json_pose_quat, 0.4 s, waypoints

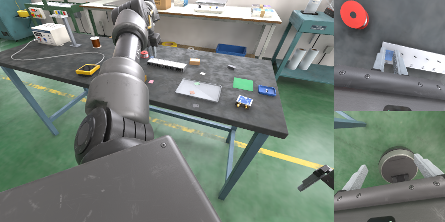R 456 25 820, 0 0 -100, 0 -100 0, 110. L 363 915 853, 20 19 -96, 69 -73 0, 19. Camera 84 77 1218, 30 68 -67, 92 -40 0
{"right": {"position": [0.456, 0.025, 0.820], "rotation": [0.001, 1.000, 0.000, 0.000], "gripper": 0.110}, "left": {"position": [0.363, 0.915, 0.853], "rotation": [0.051, -0.920, -0.366, -0.126], "gripper": 0.019}}

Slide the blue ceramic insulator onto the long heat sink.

{"left": {"position": [0.364, 0.916, 0.847], "rotation": [0.051, -0.920, -0.367, -0.126], "gripper": 0.010}}
